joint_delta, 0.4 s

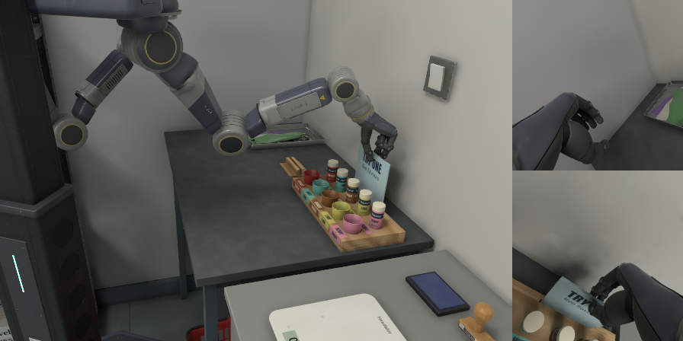R joints 43 43 35 80 -13 -77 -18, 336 -698 1022, 2 -4 -100, 48 -88 5, 0, tips 15 38 124, 24 53 126, 6 53 125, -10 43 56, -22 42 51. L joints -37 30 5 98 -23 -68 31, 567 -43 1111, 41 -21 -89, -91 -3 -41, 28, tips 15 -25 125, 21 -68 126, 4 -68 125, -12 -69 121, -27 -71 109. Torso joints 695. Base. Camera -696 -636 1451, 87 22 -44, 26 -97 3

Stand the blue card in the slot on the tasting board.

R500497501497501505500499t502514495i498494498m500493497r500500500l501499501 L500500500500500500500501t499501500i500500500m500500500r500500500l500500500 B500500500
